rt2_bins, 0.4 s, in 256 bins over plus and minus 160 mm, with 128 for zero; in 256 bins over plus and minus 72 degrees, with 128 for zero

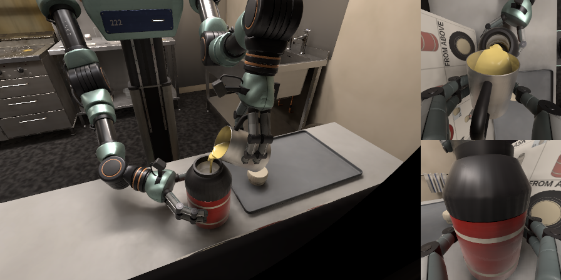R 651 71 61, 49 86 -13, 87 -50 0, 97, tips 0 -58 146, 12 55 147, -12 55 147. L 666 153 203, 11 -16 -98, -99 10 -12, 66, tips 0 43 146, 12 -40 147, -12 -41 147. Base. Camera 975 -17 462, -78 24 -58, 31 95 -1

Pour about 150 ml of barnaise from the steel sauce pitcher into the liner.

0 128 128 128 128 128 128 90 128 128 128 128 128 128 128 128 128 128 128 129 130 128 128 150 128 128 128 128 128 128 128 128 128 128 128 128
